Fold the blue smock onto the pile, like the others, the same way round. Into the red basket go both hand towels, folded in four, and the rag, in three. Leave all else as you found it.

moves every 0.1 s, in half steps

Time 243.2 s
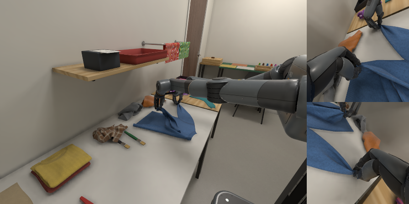C526 R552630511500600500400500495000t516537624i524551625m506551626r487547621e647575461 L514617463495600493513494401000t519454619i525439625m506441625r487448621e564547370

hold
hold
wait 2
L494500504503494504500e470508474
L493500501506488505500
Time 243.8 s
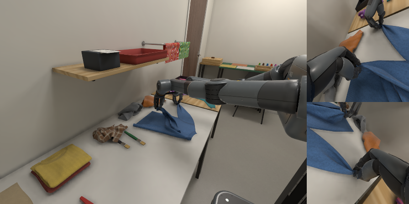C526 R552630511500600500400500495000t516537624i524551625m506551626r487547621e647575461 L513617464493600494516495401000t519454619i525439625m506441625r487448621e562548368

L493500496511482505500
L493500496514476507500
L492500498516474508500
L491500500516474508500
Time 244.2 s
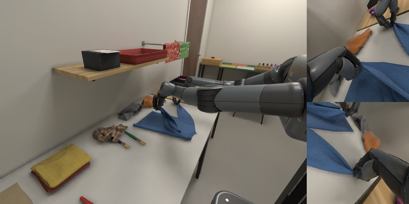C526 R552630511500600500400500495000t516537624i524551625m506551626r487547621e647575461 L511616463488599503533506406000t518454619i525439625m506441625r487448621e551550356

L487502498514474507500
L486502497516472508500
L485502495516472508500
L483500494516474508500
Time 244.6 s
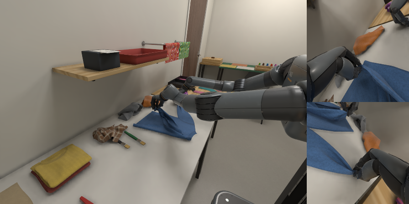C526 R552630511500600500400500495000t516537624i524551625m506551626r487547621e647575461 L508616462481598511550519416000t518454619i525439625m506441625r487448621e549554350

L482500496516474508500
L481502493515474510500
L481504493515474510500t504473485
L481504493516474508500
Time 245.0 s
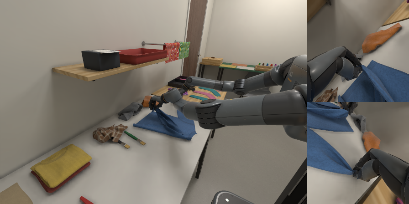C526 R552630511500600500400500495000t516537624i524551625m506551626r487547621e647575461 L504616461472594518563532430000t518454619i525439625m506441625r487448621e550561348

L478506491515472505500i498527488
L475508488515472505500m500515493
L471516486516472503500r500501500
L469526482515472501500t505473484i498528487
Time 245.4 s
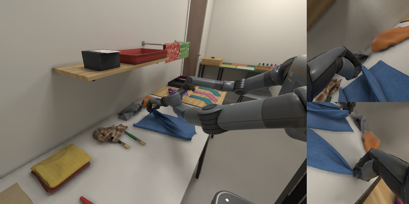C526 R552630511500600500400500495000t516537624i524551625m506551626r487547621e647575461 L499618458466591523575541449000t518454619i525439626m506441626r487449621e553566348

L466530479514474503500
L469532478514476503500t505472484
L472528480511480501500
L480522486507484499500
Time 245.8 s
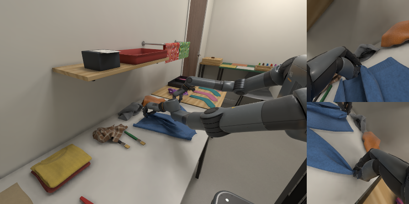C526 R552630511500600500400500495000t516537624i524551625m506551626r487547621e647575461 L492624453461589525582546466000t518453620i525439626m506441626r487449621e557570349

L487512494504492500500m500516492
hold
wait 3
Lt504478488i498524490m500512494r500497500
Lt501500498i500506496m500499497r499491500
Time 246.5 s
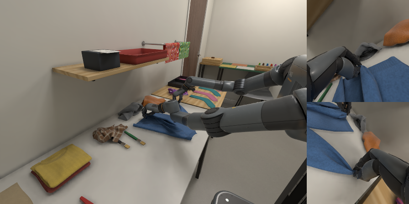C526 R552630511500600500400500495000t516537624i524551625m506551626r487547621e647575461 L491625453460588525583546468000t518453620i525439626m506441626r487448621e558570350

Lt499524504i501488499m500486499r498480501
Lt499531504i502483499m500483499r498478500
Lt499532503i502480500m500482500r499485499
Lt500516501i501491500m500491500r499490499
